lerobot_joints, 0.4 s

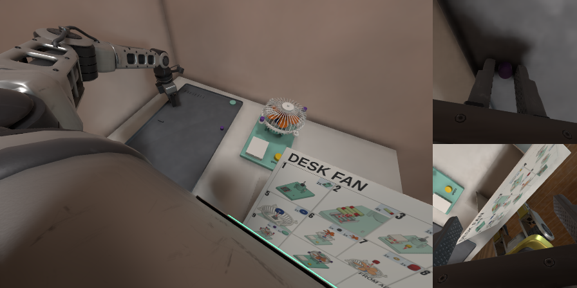R joints 158 56 -121 107 -49 107 -98, 325 -270 456, 0 0 -100, -58 -82 0, 110. L joints 74 60 -103 55 99 -64 -31, 461 521 20, 0 0 -100, -41 -91 0, 25. Torso joints 432. Base. Head 32 57. Camera 99 37 511, 46 29 -84, 53 -85 0
{"right_j1.pos": 157.8, "right_j2.pos": 55.8, "right_j3.pos": -121.3, "right_j4.pos": 106.9, "right_j5.pos": -48.9, "right_j6.pos": 106.6, "right_j7.pos": -97.7, "right_grip.pos": 100, "left_j1.pos": 73.7, "left_j2.pos": 60.2, "left_j3.pos": -102.6, "left_j4.pos": 54.7, "left_j5.pos": 99.1, "left_j6.pos": -63.7, "left_j7.pos": -31.0, "left_grip.pos": 22, "t1.pos": 431.6, "forward.pos": 0.0, "left.pos": 0.0, "turn_left.pos": 0.0, "pan.pos": 32.1, "tilt.pos": 57.1}

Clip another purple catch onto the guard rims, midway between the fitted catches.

{"right_j1.pos": 157.8, "right_j2.pos": 55.9, "right_j3.pos": -121.3, "right_j4.pos": 107.0, "right_j5.pos": -48.8, "right_j6.pos": 106.6, "right_j7.pos": -97.7, "right_grip.pos": 100, "left_j1.pos": 73.7, "left_j2.pos": 60.4, "left_j3.pos": -102.6, "left_j4.pos": 55.3, "left_j5.pos": 98.8, "left_j6.pos": -63.4, "left_j7.pos": -30.6, "left_grip.pos": 0, "t1.pos": 431.6, "forward.pos": 0.0, "left.pos": 0.0, "turn_left.pos": 0.0, "pan.pos": 32.1, "tilt.pos": 57.1}
